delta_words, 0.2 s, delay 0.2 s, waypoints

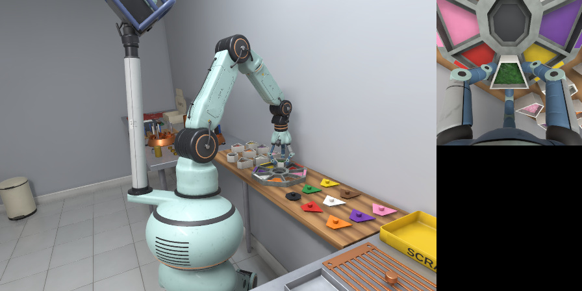R 258 472 1206, 0 100 0, -63 0 77, 47, tips 0 -32 146, 28 15 146, -27 16 146. Camera 512, -3 29 96, 100 9 0

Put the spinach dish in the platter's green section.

R up 1 tipaway 0 open 10t500494500i504502500m495503500
